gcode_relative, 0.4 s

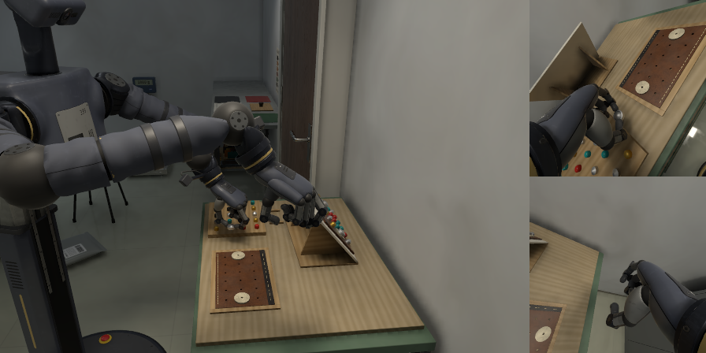R 701 -220 254, 0 0 -100, 100 0 0, 28, tips 16 17 107, 16 77 108, 6 43 74, -10 40 66, -21 39 59. L 493 83 54, 0 0 -100, -99 16 0, 9, tips 17 -30 107, 18 -62 108, 7 -45 63, -10 -41 57, -21 -40 52. Base. Camera 782 -857 625, -19 90 -39, 98 21 1

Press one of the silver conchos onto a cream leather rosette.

T1 G91 G1 X0.0 Y0.0 Z0.0 A0.0 B0.0 C0.0 S28.4
T2 G91 G1 X33.4 Y-84.8 Z-2.1 A0.0 B0.0 C0.0 S0.0
T2 M100 (ring) -0.4 -1.1 -0.8
T2 M100 (little) -0.5 -1.3 -1.2
